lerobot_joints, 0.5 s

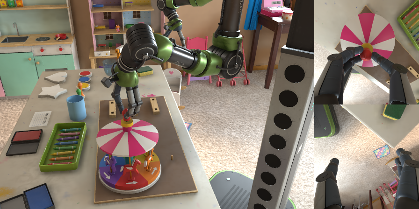R joints 2 49 28 -1 -116 -2, 650 -239 176, 2 0 -100, 100 0 2, 126, tips 0 -75 146, 12 74 147, -12 74 147. L joints 75 -4 121 37 -102 111, 229 560 251, -4 9 -100, 100 -8 -5, 17, tips 0 18 144, 12 -16 146, -12 -17 146. Torso joints 748. Base. Camera -336 1076 707, 56 -66 -50, -76 -65 0
{"right_j1.pos": 1.7, "right_j2.pos": 49.5, "right_j3.pos": 27.7, "right_j4.pos": -1.3, "right_j5.pos": -116.0, "right_j6.pos": -1.8, "right_grip.pos": 100, "right_thumb_x.pos": 0.0, "right_thumb_y.pos": -74.8, "right_thumb_z.pos": 145.6, "right_index_x.pos": 11.5, "right_index_y.pos": 73.6, "right_index_z.pos": 146.7, "right_middle_x.pos": -11.5, "right_middle_y.pos": 73.6, "right_middle_z.pos": 146.7, "left_j1.pos": 75.4, "left_j2.pos": -3.8, "left_j3.pos": 121.1, "left_j4.pos": 36.8, "left_j5.pos": -102.1, "left_j6.pos": 111.2, "left_grip.pos": 13, "left_thumb_x.pos": 0.0, "left_thumb_y.pos": 17.9, "left_thumb_z.pos": 144.4, "left_index_x.pos": 11.5, "left_index_y.pos": -15.5, "left_index_z.pos": 146.4, "left_middle_x.pos": -11.5, "left_middle_y.pos": -16.5, "left_middle_z.pos": 146.0, "t1.pos": 747.8, "forward.pos": 0.0, "left.pos": 0.0, "turn_left.pos": 0.0}

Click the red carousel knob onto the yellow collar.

{"right_j1.pos": 1.7, "right_j2.pos": 49.4, "right_j3.pos": 27.7, "right_j4.pos": -1.3, "right_j5.pos": -116.0, "right_j6.pos": -1.8, "right_grip.pos": 100, "right_thumb_x.pos": 0.0, "right_thumb_y.pos": -74.8, "right_thumb_z.pos": 145.6, "right_index_x.pos": 11.5, "right_index_y.pos": 73.6, "right_index_z.pos": 146.8, "right_middle_x.pos": -11.5, "right_middle_y.pos": 73.6, "right_middle_z.pos": 146.8, "left_j1.pos": 75.5, "left_j2.pos": -4.2, "left_j3.pos": 120.4, "left_j4.pos": 36.7, "left_j5.pos": -101.2, "left_j6.pos": 110.4, "left_grip.pos": 1, "left_thumb_x.pos": 0.0, "left_thumb_y.pos": -20.2, "left_thumb_z.pos": 120.4, "left_index_x.pos": 11.5, "left_index_y.pos": 17.6, "left_index_z.pos": 127.4, "left_middle_x.pos": -11.5, "left_middle_y.pos": 16.5, "left_middle_z.pos": 128.0, "t1.pos": 747.8, "forward.pos": -0.1, "left.pos": 0.0, "turn_left.pos": 0.0}
